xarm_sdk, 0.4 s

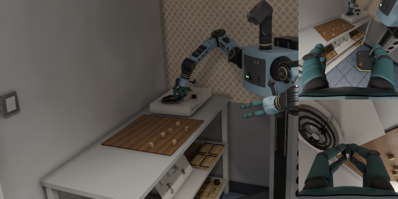R 382 -438 126, 31 -20 -93, -9 97 -24, 7, tips 19 -13 130, 19 11 131, -19 10 130, -19 -13 131. L 360 421 303, 5 -90 -42, -100 -5 -2, 112, tips 19 66 131, 19 -66 131, -19 -66 131, -19 66 131. Base. Camera 1090 1534 775, -24 -92 -30, -96 28 -9
right.set_servo_cartesian([381.9, -438.1, 126.1, -165.6, 16.2, -170.3])
right.set_gripper_position(54)
right.move_thumb(18.7, -12.6, 130.1)
right.move_index(18.6, 10.7, 130.5)
right.move_middle(-18.6, 10.0, 130.3)
right.move_ring(-18.6, -13.1, 130.5)
left.set_servo_cartesian([360.2, 421.3, 303.2, -177.5, -64.9, -89.7])
left.set_gripper_position(850)
left.move_thumb(18.6, 66.1, 131.0)
left.move_index(18.6, -66.1, 131.0)
left.move_middle(-18.6, -66.1, 131.0)
left.move_ring(-18.6, 66.1, 131.0)
base.move(0.0, 0.0, 0.0)

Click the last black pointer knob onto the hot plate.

right.set_servo_cartesian([321.9, -546.5, 140.5, -167.0, 19.2, -195.9])
right.set_gripper_position(0)
right.move_thumb(18.6, -1.9, 125.7)
right.move_index(18.6, -7.0, 122.2)
right.move_middle(-18.6, -6.6, 121.7)
right.move_ring(-18.6, 4.7, 122.1)
left.set_servo_cartesian([360.2, 420.6, 303.4, -177.4, -64.7, -89.7])
base.move(0.0, -0.1, 0.0)
